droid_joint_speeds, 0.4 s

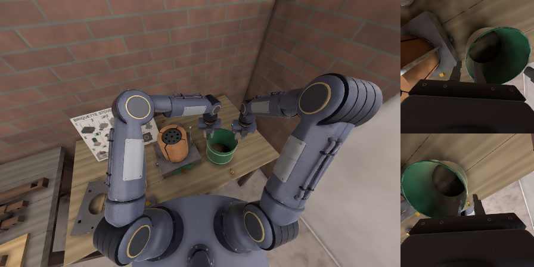R joints -9 31 -16 103 -17 47 16, 459 -248 984, 0 0 -100, -14 -99 0, 26. L joints -21 59 23 76 -40 66 50, 484 -79 985, 0 0 -100, -14 -99 0, 26. Torso joints 587. Base. Camera 45 -5 1593, 60 -4 -80, -6 -100 0

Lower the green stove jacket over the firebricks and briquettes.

[0.05, 0.16, 0.00, 0.00, 0.01, -0.15, 0.00, 0.77, 0.02, 0.09, -0.06, 0.03, -0.04, -0.14, 0.02, 0.77, 0.001, 0.000, 0.000, 0.000]
